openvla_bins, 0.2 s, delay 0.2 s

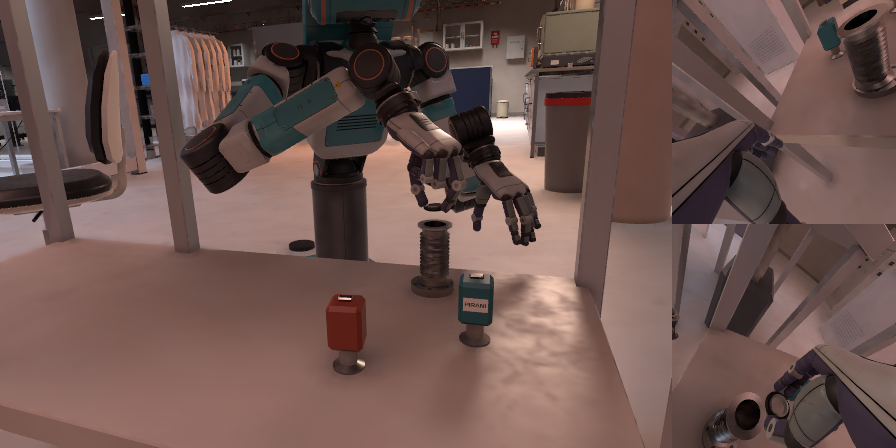R 154 -37 721, 5 96 27, 70 16 -70, 30, tips 15 23 122, 24 67 123, 6 69 123, -8 31 75, -18 31 67. L 312 15 908, 5 96 27, -42 -23 88, 93, tips 15 10 122, 21 -103 119, 4 -105 123, -13 -106 119, -28 -102 98. Camera 777, -5 -96 -27

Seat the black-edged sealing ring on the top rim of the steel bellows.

127 128 129 128 128 128 75 128 128 128 128 128 128 128 128 128 128 128 128 128 128 128 127 128 128 128 128 128 255 128 128 128 128 128 128 128 128 128 128 128 128 128 128 128
